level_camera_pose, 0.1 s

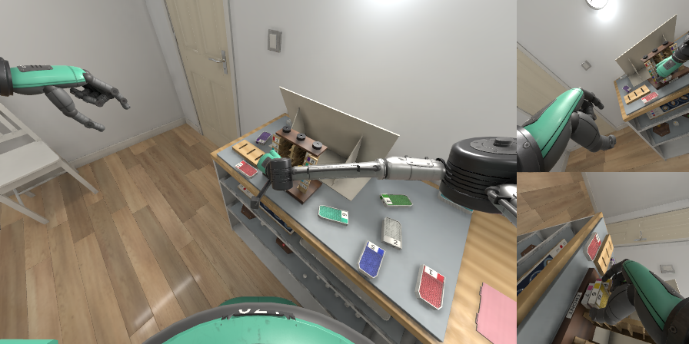R 61 461 416, 44 80 40, -66 -2 75, 40, tips 15 9 124, 15 83 125, 6 44 70, -10 40 62, -22 40 54. L -341 205 367, 23 94 26, -61 35 -72, 38, tips 15 -10 124, 15 -83 125, 6 -44 74, -10 -40 66, -22 -39 59. Base. Head 0 45. Camera 539, 0 74 67, 100 0 0
R515615354544580540434498575040t500500500i500500500m500500500r500500500l500500500 L415551342523594526439535428038t500500500i500500500m500500500r500500500l500500500 B500500500 E500500

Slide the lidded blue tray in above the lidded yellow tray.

R515615354544580540434498575038i500499500m500499504r500500504l501499505
